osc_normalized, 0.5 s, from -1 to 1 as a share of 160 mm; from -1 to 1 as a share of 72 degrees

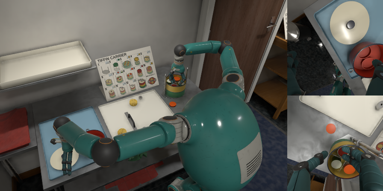R 435 -197 951, -1 1 -100, 97 24 -1, 35, tips 0 -27 146, 12 25 147, -12 25 146. L 371 588 909, 1 -1 -100, 71 -70 1, 126, tips 0 96 131, 12 -95 133, -12 -95 133. Base. Camera -344 722 1844, 59 -48 -65, -64 -77 -1

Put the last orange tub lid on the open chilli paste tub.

[-0.151, 0.238, -0.129, 0.002, 0.001, 0.014, 0.21, 0.000, -0.041, 0.000, 0.000, 0.045, 0.001, 0.000, 0.042, 0.001, 0.000, 0.000, 0.000, 0.000, 0.000, 0.000, -1.00, 0.000, 0.000, 0.000, 0.000, 0.000, 0.000, 0.000, 0.000, 0.000, 0.000, 0.000, 0.000]
